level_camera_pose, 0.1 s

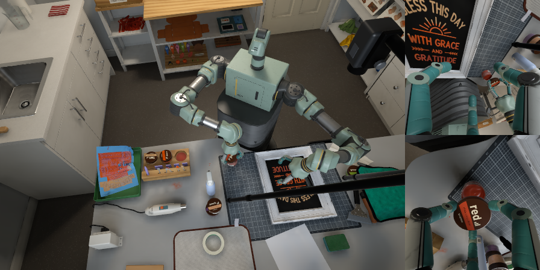R 72 1179 605, 0 100 0, 34 0 -94, 65, tips 0 -39 146, 35 21 146, -35 21 146. L 315 1061 448, -32 93 19, -62 -5 -78, 89, tips 0 52 147, 46 -26 147, -45 -26 147. Base. Camera 1280, -6 84 53, 100 7 0
R518795401500600500534500406065t500500500i500500500m500500500 L579765362468593519438495422089t500500500i500500500m500500500 B500500500

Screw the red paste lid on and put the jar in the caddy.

R518795401500600500534500406050t500525492i466481485m534483486
